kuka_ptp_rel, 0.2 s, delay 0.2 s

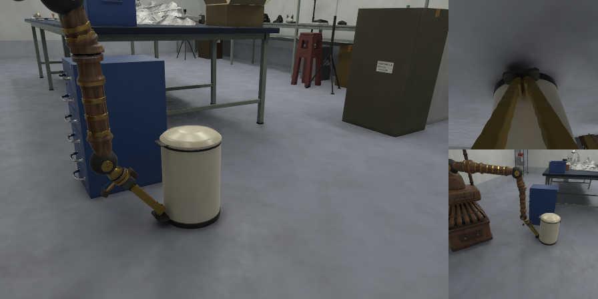R joints -61 91 87 15 -36 -1, 525 816 74, 42 45 -79, -73 68 0, 0. Camera 1044 -331 809, -20 91 -36, 98 22 2

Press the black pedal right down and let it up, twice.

PTP_REL {A1 0.00, A2 0.56, A3 -0.62, A4 0.02, A5 0.07, A6 -0.03}
